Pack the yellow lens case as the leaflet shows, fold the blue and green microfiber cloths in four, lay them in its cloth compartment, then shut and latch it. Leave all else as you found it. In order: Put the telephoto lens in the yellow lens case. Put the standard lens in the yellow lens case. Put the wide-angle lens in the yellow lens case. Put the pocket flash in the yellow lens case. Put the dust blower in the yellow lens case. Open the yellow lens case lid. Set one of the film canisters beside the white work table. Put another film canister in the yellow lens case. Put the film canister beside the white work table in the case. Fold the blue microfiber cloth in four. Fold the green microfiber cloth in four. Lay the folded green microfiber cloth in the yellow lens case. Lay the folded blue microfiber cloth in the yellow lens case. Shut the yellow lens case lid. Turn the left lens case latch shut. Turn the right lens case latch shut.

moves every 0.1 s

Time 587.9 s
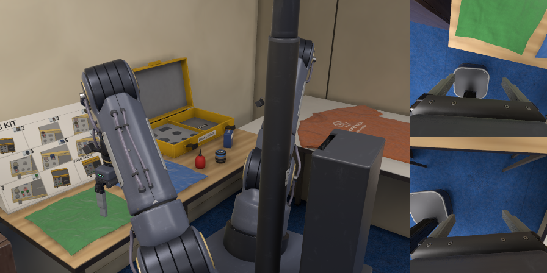C523 R572661608500600500552500585110e566562541 L445660507500600500552500585110e461558444

R500499499 L500499499
R501496499501502500500 L498495495500499501500
R503493498503506500500 L495489489501497502500
R505488497504511500500 L492480482502495503500
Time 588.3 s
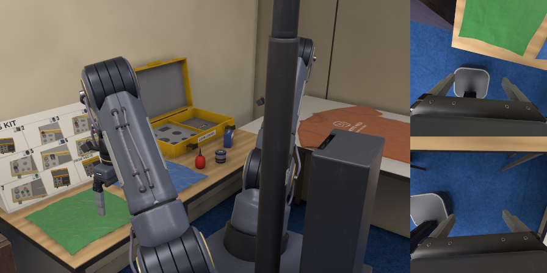C523 R572660608500600502557498582110e565561540 L444657505498600501550500587110e461557442

R506484497506514501500 L489472477502493504500
R507482499507516501500 L487469475501491505500
R508482498506517501500 L486468474501491505500
R507482498506517501500 L486469474501492505500
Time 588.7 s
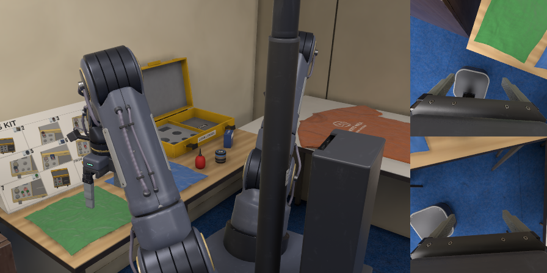C523 R575653607501599511575492566110e564557534 L438645495491600502539501592110e465549430

R507482498507517500500 L486468473502492505500
R507482498507517500500 L485469472502491505500
R507481498506517501500 L485469472501491505500
R508481498506517501500 L486470472501491505500
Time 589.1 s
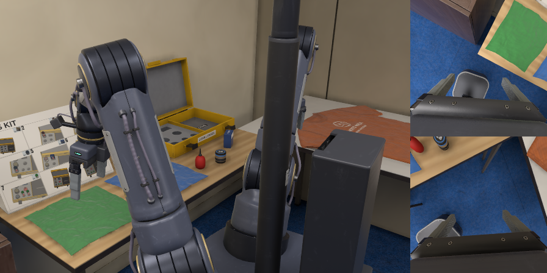C523 R578645607504598520589487545110e563552528 L432632484484599503527501596110e468544416

R508482498507516500500 L486471471501491505500
R507482498507516500500 L485473470502492505500
R508481498506517501500 L484474469502491505500
R508482497506517501500 L484476467501490505500
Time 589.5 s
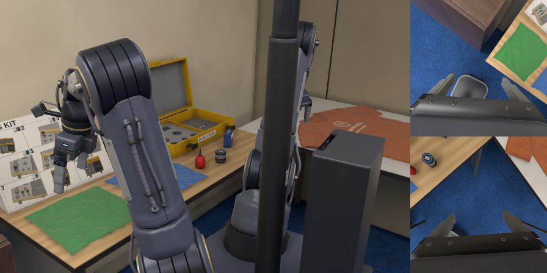C523 R581638607509596527597485520110e561549522 L425621472476597504514500599110e471542403

R508482497506517500500 L483477466499489506500
R508481497507516500500 L483478465499488506500
R508481498507516500500 L483480464498487506500
R509482497507517501500 L483482462498487506500
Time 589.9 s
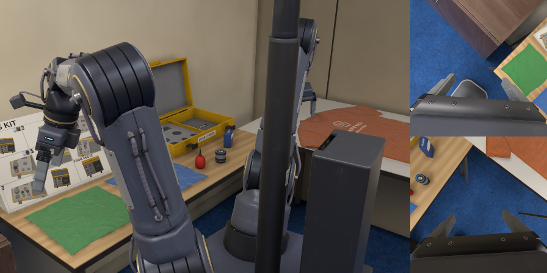C523 R585631606516593533599484495110e560546516 L418612457468595497496502600110e473542393

R508482497506517501500 L483483462498487506500
R508482497506516500500 L483485461498487506500
R508481498507517500500 L482486461498487506500
R509481497507517500500 L482487459498487506500
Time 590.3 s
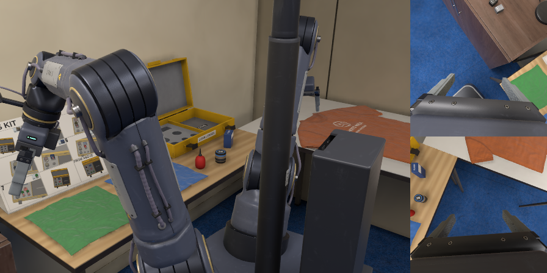C523 R588623605525590537594487469110e559545512 L410606441461591488477503597110e475543384

R509481497506517501500 L482487460498487506500
R509481497506517501500 L483487460498487506500
R509482497507517500500 L483487460498487506500
R508482496507517500500 L483488460498487506500
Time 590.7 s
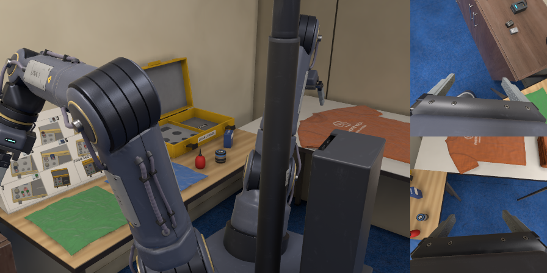C523 R592616604534586538584491446110e559543508 L402600425457588478459503591110e476544377

R508482496506516501500 L483488461498487505500
R508482497506516501500 L483487461498487506500
R509482497507517500500 L483487460498487506500
R508484497506515500500 L486489465498489505500
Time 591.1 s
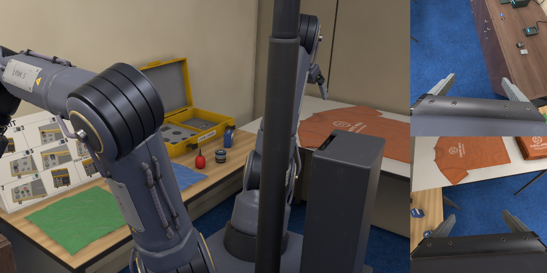C523 R595608603542583537568498427110e559543506 L395595409456584468442501582110e478545374

R506488497504511500500 L489492475499492504500
R503493498502506500500 L494495485499495503500
R501497499501502500500
hold
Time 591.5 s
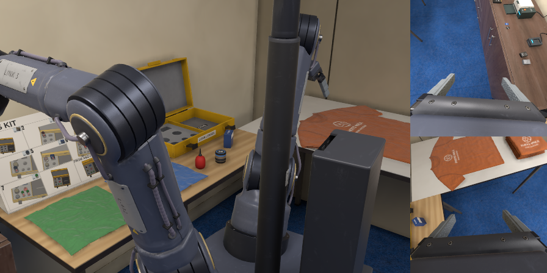C523 R596606603545582536563500422110e559543506 L393594404455582464437500578110e478545373

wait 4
R501500499
hold
hold
hold
B501498500
B502494499
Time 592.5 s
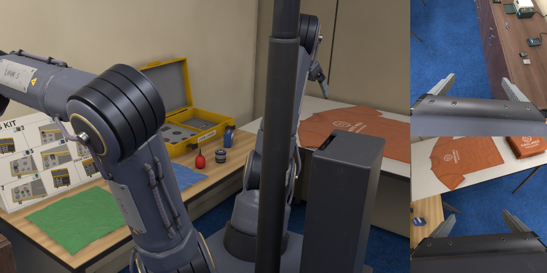C523 R596606603545582536563500422110e559543506 L393594404455582464438500578110e478545373

B504488498
B507481498
B509475497
B511469496
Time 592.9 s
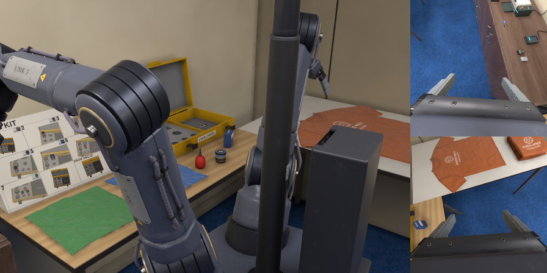C523 R599606609545582536562500422110e560543513 L394594412455582464438500578110e479545381

B513463495
B516458495
B517453494
B518449493
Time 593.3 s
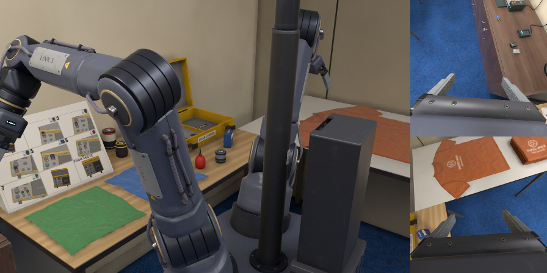C523 R605606626546582535561500421110e565543531 L397594432454582465439500579110e482545400

R501500500 B520445493
B522441492
B523436492
B523434491
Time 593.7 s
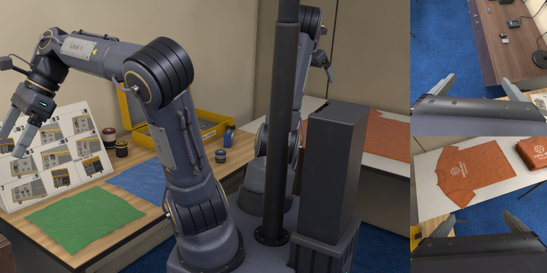C523 R614606650546582534559500419110e573543555 L402594461453582466441500581110e486545427

B524433491
B524432491
B525429491
B525430491
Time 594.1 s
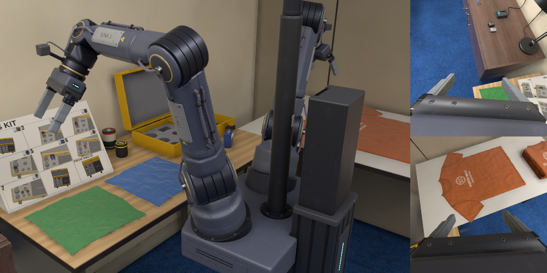C523 R627606679547582533557500418110e582543584 L410594495452582467443500582110e493545458

B525429491
B526428491
B525432491
B525432491
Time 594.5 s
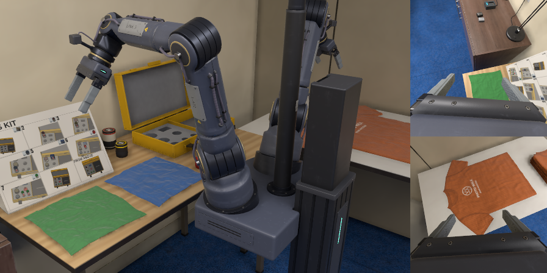C523 R640606707548582531555500416110e593543614 L418594529452582469445500584110e500545490

B523436492
B522438492
B521441492
B519444493
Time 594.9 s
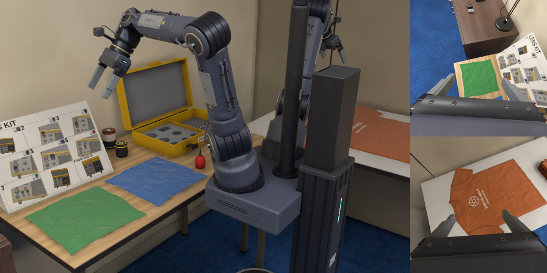C523 R652606732549582530553500415110e603543640 L426594559451582470447500585110e507545519

B518450494
B517453494
B515460494
B512465495
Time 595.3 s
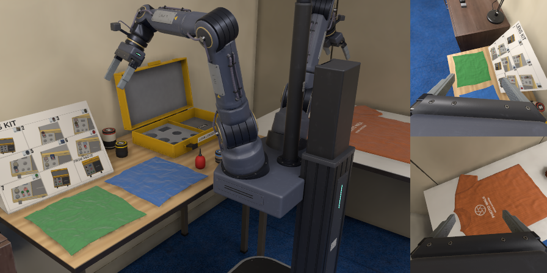C523 R662606751549582529551500414110e611543659 L433594582450582470449500586110e513545540

B511470496
B509476497
B507482498
B504489499
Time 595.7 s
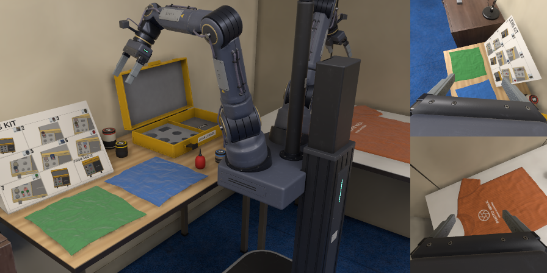C523 R667606760550582529550500414110e615543670 L436594594450582471450500587110e516545551

B502494499
hold
hold
hold
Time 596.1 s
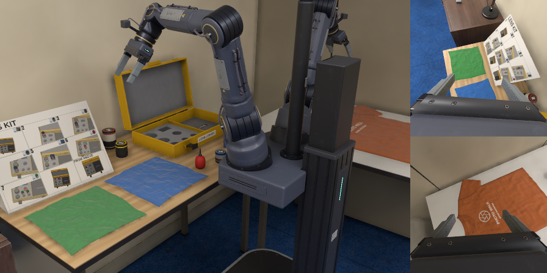C523 R668606761550582529550500414110e616543671 L437594595450582471450500587110e516545552

hold
L498507508500504499500
L494516518500508499497
L490525528500512498500
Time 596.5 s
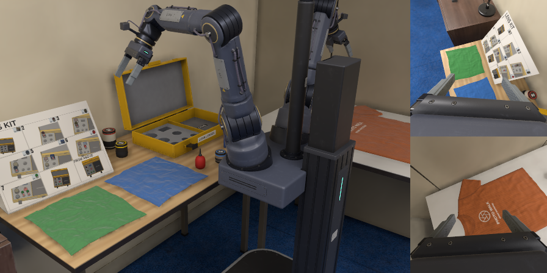C523 R668606761550582529550500414110e616543671 L436597599449582474455500589110e516545555

L489531534500514498494
L488533537500516498500
L488533538500517497500
L488533538500517497500
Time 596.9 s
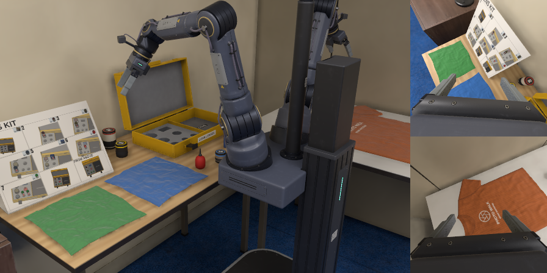C523 R668606761550582529550500414110e616543671 L431610615448584485476502597104e512543567

L488533539501516498496
L489534539501516498500
L489533537500517498500
L489533538500517497500
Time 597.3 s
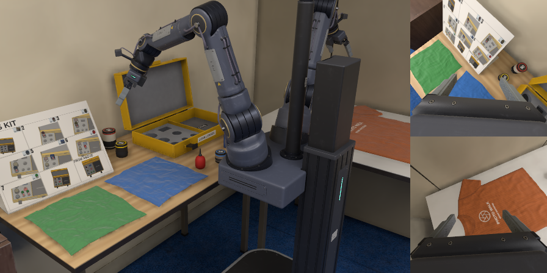C523 R668606761550582529550500414110e616543671 L426625631449586497499503600100e506544581

L488533539501517497496
L488533538501517498500
L489533538500517498497
L490533538500516498500
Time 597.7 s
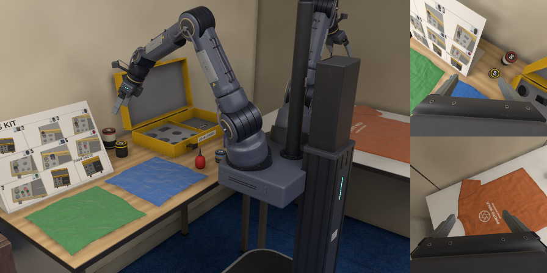C523 R668606761550582529550500414110e616543671 L421639648453588509523503597093e497550594

L489534538501516497500
L489533537501517497500
L489533538500517498496
L490533538500517498500
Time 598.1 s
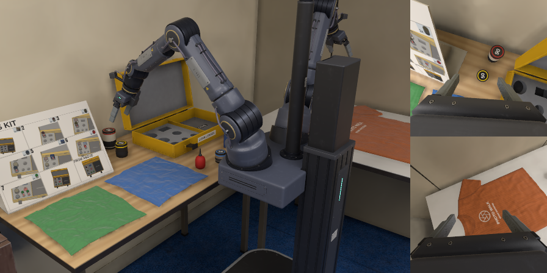C523 R668606761550582529550500414110e616543671 L417654664460590519546502589089e485560603

L490532537501516498500
L492525528501513498500
L495517520500509499500
L498508509
